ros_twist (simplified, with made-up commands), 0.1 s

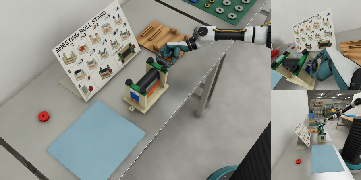R 486 -523 108, 57 64 -52, 75 -66 1, 30, tips 12 16 124, 15 76 125, 6 45 63, -10 43 56, -22 42 50. Base. Camera 653 416 1233, -2 -57 -82, -100 4 0

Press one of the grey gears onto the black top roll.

twist: {linear: {x: 0.000, y: 0.000, z: 0.000}, angular: {x: 0.00, y: 0.00, z: 0.00}}
gripper: {position: 0.015}
thumb: {thumb_x: 0.000, thumb_y: 0.000, thumb_z: 0.000}
index: {index_x: 0.000, index_y: 0.000, index_z: 0.000}
middle: {middle_x: 0.000, middle_y: 0.000, middle_z: 0.000}
ring: {ring_x: 0.000, ring_y: 0.000, ring_z: 0.000}
little: {little_x: 0.000, little_y: 0.000, little_z: 0.000}
cmd_vel: {linear: {x: 0.000, y: 0.000}, angular: {z: 0.00}}
